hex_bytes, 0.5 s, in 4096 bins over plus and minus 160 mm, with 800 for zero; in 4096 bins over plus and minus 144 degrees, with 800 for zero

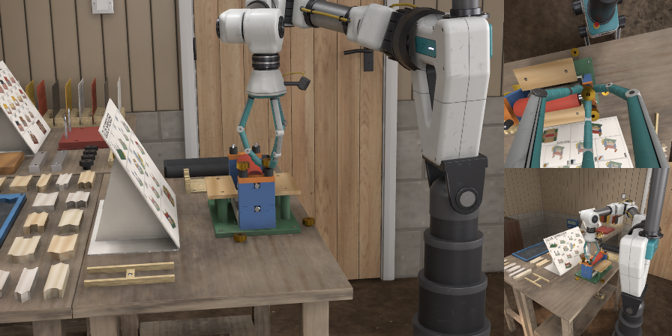R 25 425 1792, 0 100 0, -57 0 -82, 23, tips 0 -18 199, 16 9 200, -15 9 199. Base. Camera 588, -1 24 97, 100 2 0

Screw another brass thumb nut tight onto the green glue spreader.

7FF7FC802800800B89F448008127F57EE8047F28027FA7F1800800800
